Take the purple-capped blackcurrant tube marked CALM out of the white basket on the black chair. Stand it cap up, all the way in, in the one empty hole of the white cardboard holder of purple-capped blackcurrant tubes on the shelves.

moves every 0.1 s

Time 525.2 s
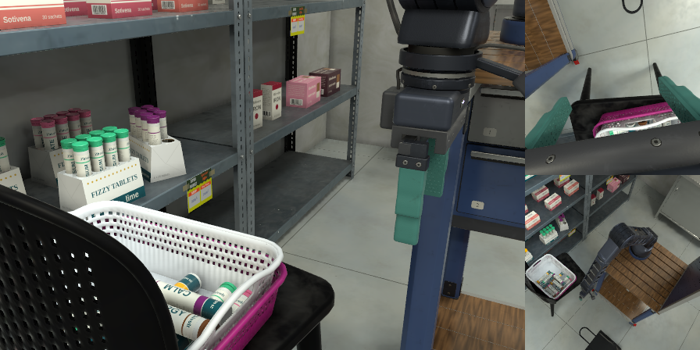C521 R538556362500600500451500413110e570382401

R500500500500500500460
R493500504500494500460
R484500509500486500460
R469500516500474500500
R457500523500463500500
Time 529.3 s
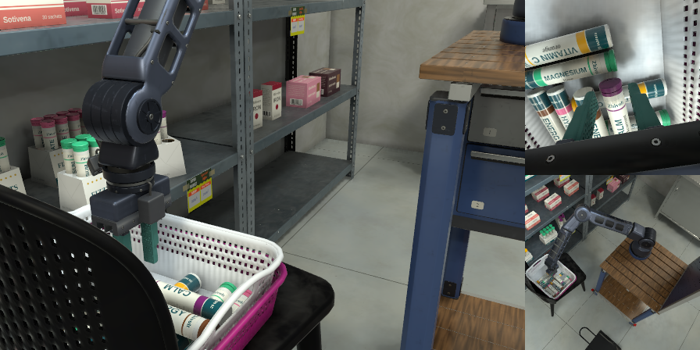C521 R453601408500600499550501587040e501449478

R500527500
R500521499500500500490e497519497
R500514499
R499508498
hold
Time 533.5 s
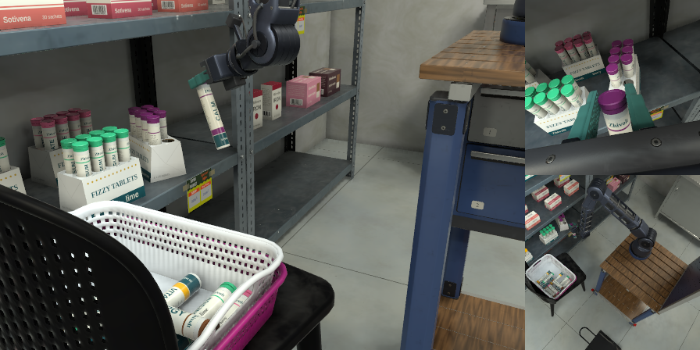C521 R464553524431542559565500576032e520403496

R500502539
R500501521
hold
R500500503
hold
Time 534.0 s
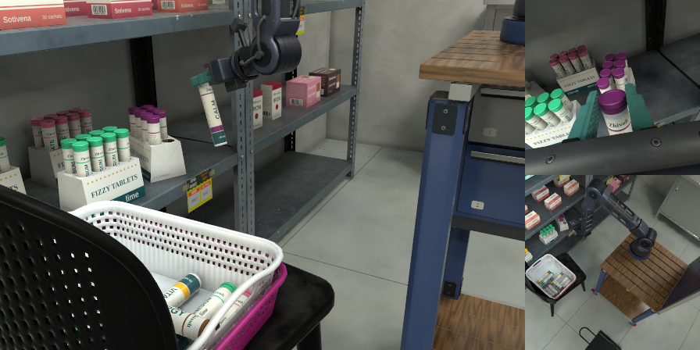C521 R464553534428534561565500576032e518408501

hold
hold
R494500503504501504500
R486500508508501509500
R476500513514501515500
R470500517518501520500
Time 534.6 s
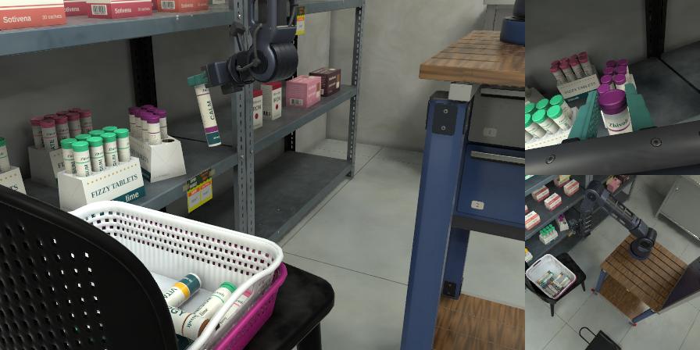C521 R461553536427526563566500576032e515413499

R466499519520501523500
R465499520521501523500
R467500523517501519500e480556498
R469501525513501514500e486543505
R473502527
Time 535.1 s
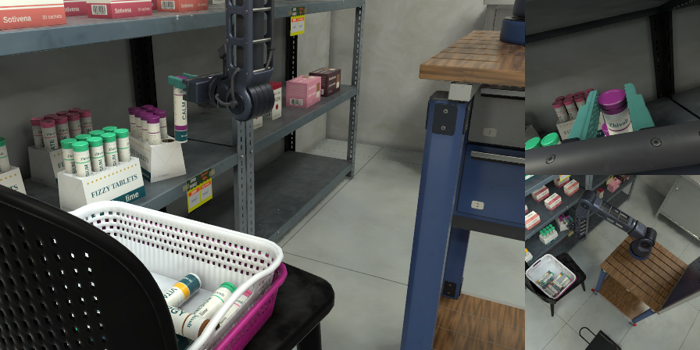C521 R450553543426493566567499575032e506434497

R476502527502500502500
R480503525499500498500
R483503521496500496500
R487503516496500495500
R490503512495500495500
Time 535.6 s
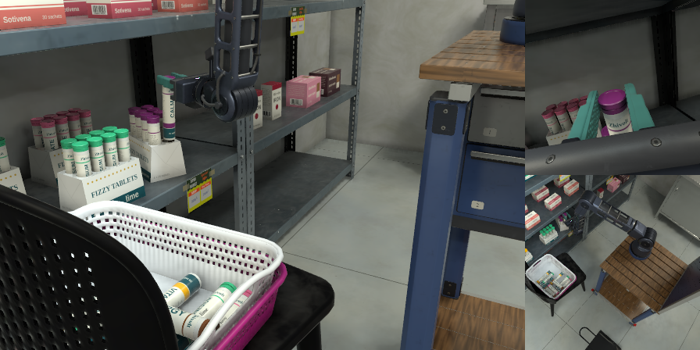C521 R441555553426491567567499574032e505437501

R494502508
hold
hold
hold
hold
R498502501499499499500
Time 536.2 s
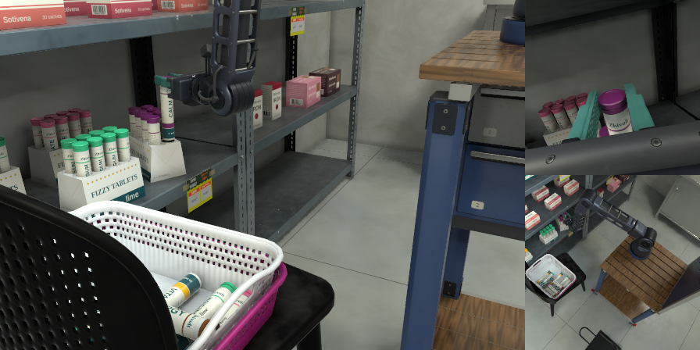C521 R439555555426495567567499574032e506435503

R496504502499499498500
R495506503498499497500
R495508503498499496500
hold
R498504502
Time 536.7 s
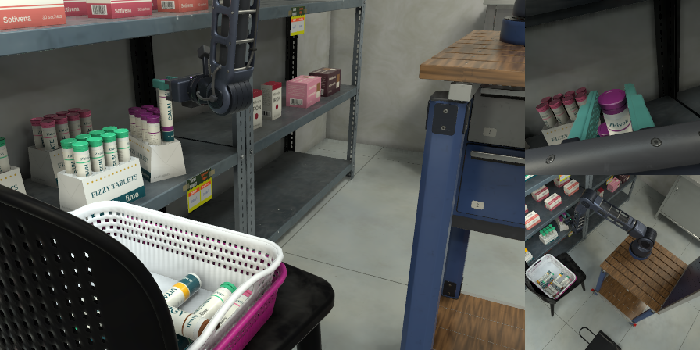C521 R438558556425500566566498575032e506436503

hold
hold
hold
R500507500499501500500
R500515500
R501525500e495523505
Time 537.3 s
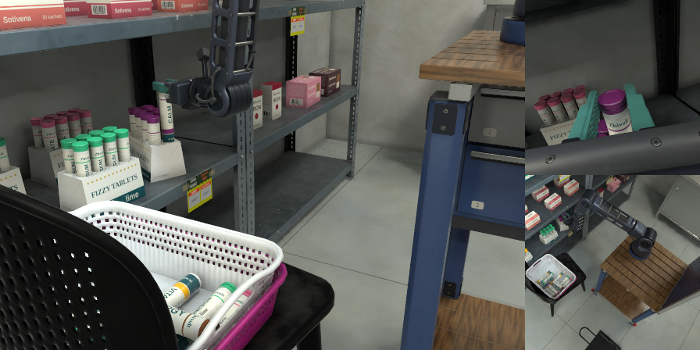C521 R438559556425501566566499575032e506437504

R501531500
R501533500
R500533499
R500528499
R500522499
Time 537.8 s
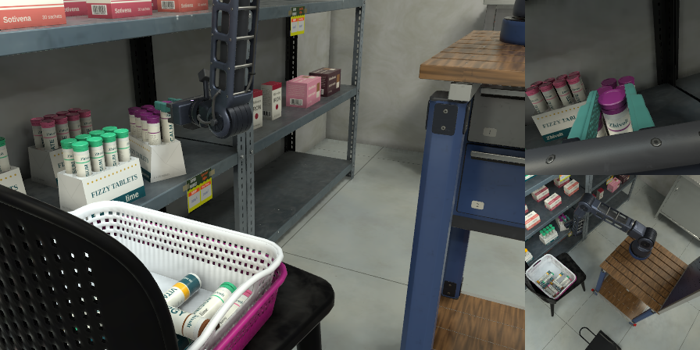C521 R438572556425501567567499575032e504448505

R500513500
hold
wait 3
R500500500500500500514
hold
hold
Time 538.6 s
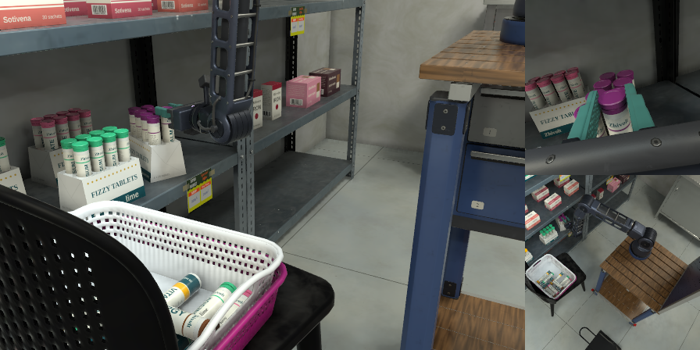C521 R438575556425501566566499575032e503451505

hold
hold
hold
R505497495500500501500
R513494488499500501500
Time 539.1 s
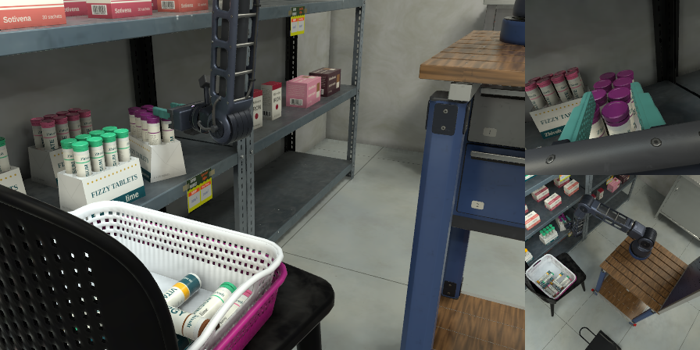C521 R438575556425501566566499575046e503451505

R525488478e502484494
R537483469498500500500e504475491
R548479464497500498500e506465490
R555476462495500495500e509455489
R558472464492500490540e515443491
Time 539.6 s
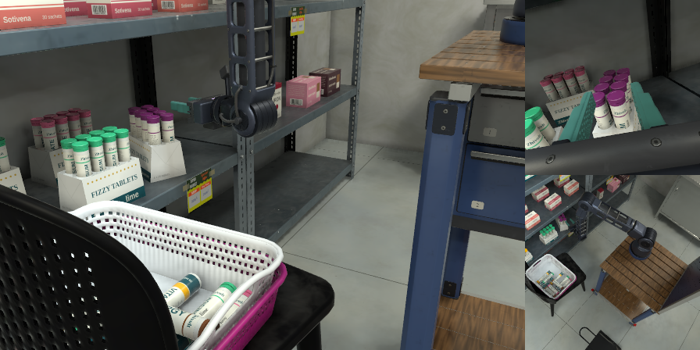C521 R451569545425504566566501575046e504442501

R556467465488500486540e522429494
R549466469486500484540e528424497
R540468474486500485540e530428500
R528476481489500488540e525444501
R516485489493500492540e517465501
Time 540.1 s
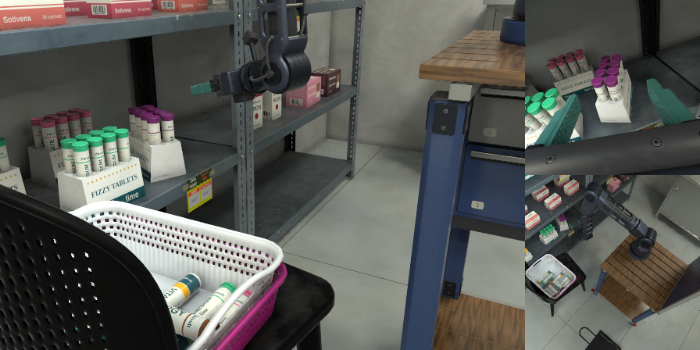C521 R469557533428528563566501575086e513416500

R508493495497500496527e509483501
R502497498499500498500
hold
R500500500
hold
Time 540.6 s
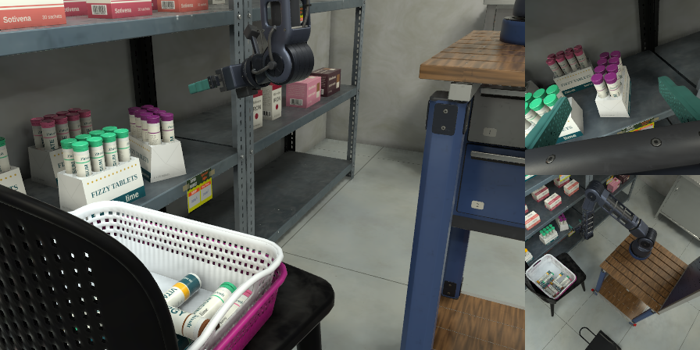C521 R471556533429531563566500575110e515412500

hold
hold
hold
hold
hold
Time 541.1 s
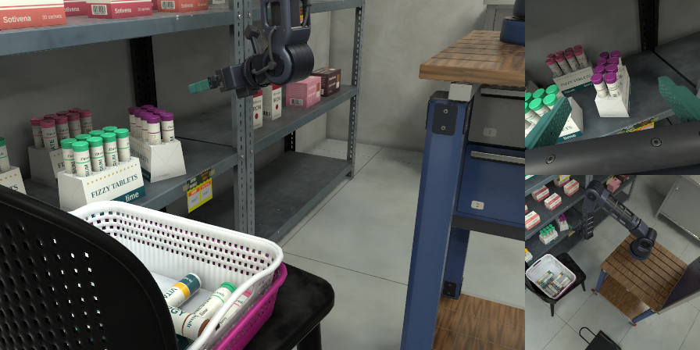C521 R471556533429531563566500575110e515412500

hold
hold
hold
hold
hold
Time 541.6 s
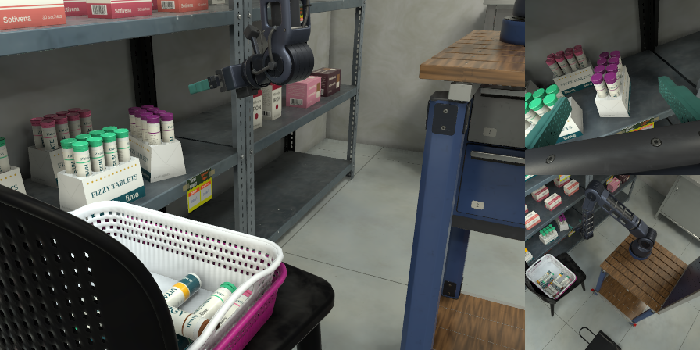C521 R471556533429531563566500575110e515412500

done
